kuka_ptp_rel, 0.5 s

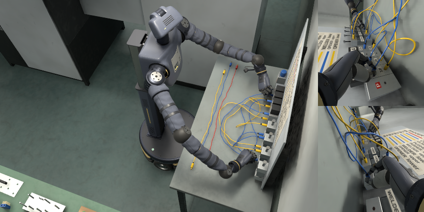R joints 71 46 -115 41 28 60 17, 676 -353 50, 71 31 -63, 3 88 47, 3, tips 18 32 125, 18 56 126, 7 45 63, -10 43 56, -22 42 51. L joints 44 19 -35 79 60 -57 -83, 688 75 109, 69 -4 -72, 6 100 0, 1, tips 17 -36 124, 20 -59 127, 7 -45 63, -10 -43 56, -22 -42 51. Torso joints 744. Base. Camera 581 -1163 1689, -27 50 -82, 94 34 -11

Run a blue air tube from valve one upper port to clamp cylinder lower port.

R: PTP_REL {A1 3.92, A2 5.37, A3 -1.48, A4 8.84, A5 -2.87, A6 -5.03, A7 -1.16}
R: GRIP(14.7)
R: SET_thumb({thumb_x -0.8, thumb_y -9.8, thumb_z 0.7})
R: SET_index({index_x -1.5, index_y 12.7, index_z 0.8})
R: SET_middle({middle_x -0.5, middle_y 0.0, middle_z 4.7})
R: SET_ring({ring_x 0.1, ring_y -1.2, ring_z 4.8})
R: SET_little({little_x -0.3, little_y -1.0, little_z 3.5})
L: PTP_REL {A1 -1.38, A2 1.61, A3 0.14, A4 6.60, A5 -3.32, A6 -1.66, A7 6.36}
L: GRIP(13.2)
L: SET_thumb({thumb_x -1.6, thumb_y 11.0, thumb_z 1.0})
L: SET_index({index_x -2.4, index_y -12.1, index_z -0.3})
L: SET_middle({middle_x 0.0, middle_y 0.5, middle_z 4.6})
L: SET_ring({ring_x 0.3, ring_y 2.2, ring_z 4.1})
L: SET_little({little_x -0.5, little_y 0.2, little_z 3.0})
SET_base({forward 0.1, left 0.0, turn_left 0.05})
